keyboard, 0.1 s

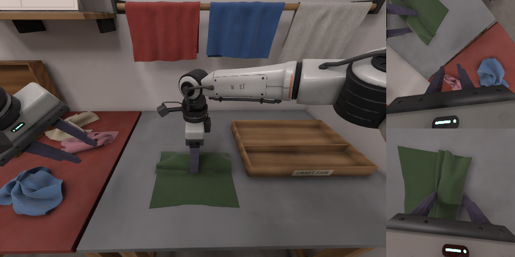R 4 394 355, 0 100 0, 0 0 100, 86. L -270 266 267, 9 89 46, -58 42 -70, 40. Base. Camera 413, 0 60 80, 100 0 0

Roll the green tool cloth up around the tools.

R> x3
